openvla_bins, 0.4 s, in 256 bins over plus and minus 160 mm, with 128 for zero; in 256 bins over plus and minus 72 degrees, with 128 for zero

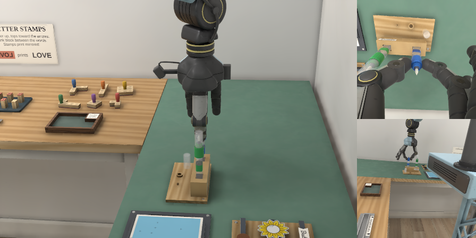R 53 19 1113, 3 90 44, 11 -44 89, 15, tips 0 -20 175, 30 95 177, 0 18 178, -30 103 173. Camera 630, -3 -90 -43

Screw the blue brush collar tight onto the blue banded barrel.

128 128 128 131 199 162 0 128 128 128 128 128 128 128 128 128 128 128 128
